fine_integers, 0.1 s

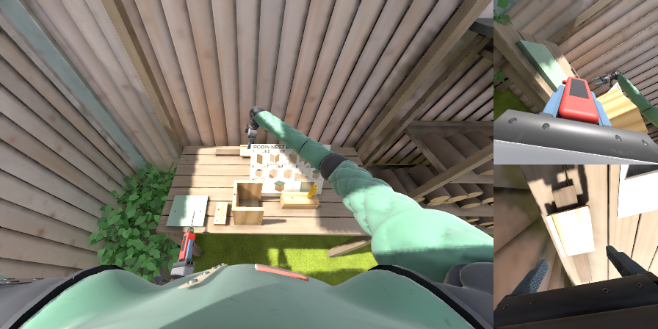R 920 -10 885, 0 21 -98, -100 0 0, 110. L 308 268 838, 100 1 1, 0 -71 71, 42. Base. Head 0 52. Camera 138 5 1644, 61 0 -79, 0 -100 0
91984,-1041,88502,-21084,21110,2272,11000,30848,26836,83791,17502,7321,17697,4186,0,0,0,5,9055

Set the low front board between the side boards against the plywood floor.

91974,-1175,87850,-21053,21088,2269,11000,30816,26800,83870,17489,7313,17708,3197,3,6,2,1,9047
